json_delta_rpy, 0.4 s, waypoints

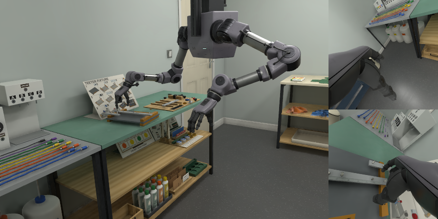R 478 -403 90, 1 -2 -100, 97 23 0, 50, tips 15 2 124, 24 90 125, 5 43 74, -11 40 66, -27 38 59. L 321 389 133, 0 0 -100, -100 0 0, 96, tips 15 12 123, 26 -105 124, 5 -106 125, -16 -106 122, -40 -102 103. Base. Camera 956 1407 541, -39 -88 -26, -91 42 -4

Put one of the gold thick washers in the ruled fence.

{"right": {"position": {"x": -95.6, "y": -37.6, "z": -4.7}, "rotation": {"roll": 0.3, "pitch": 0.0, "yaw": -30.2}, "grip": 0.27, "thumb": {"thumb_x": 0.1, "thumb_y": 17.8, "thumb_z": -15.6}, "index": {"index_x": -1.5, "index_y": -17.2, "index_z": -15.7}, "middle": {"middle_x": 0.0, "middle_y": 0.0, "middle_z": -0.1}, "ring": {"ring_x": 0.0, "ring_y": 0.0, "ring_z": 0.1}, "little": {"little_x": 0.0, "little_y": 0.0, "little_z": 0.1}}, "left": {"position": {"x": -0.4, "y": 0.3, "z": 0.2}, "rotation": {"roll": 0.1, "pitch": 0.0, "yaw": 0.0}}, "base": {"forward": -0.4, "left": 0.1, "turn_left": 0.0}}
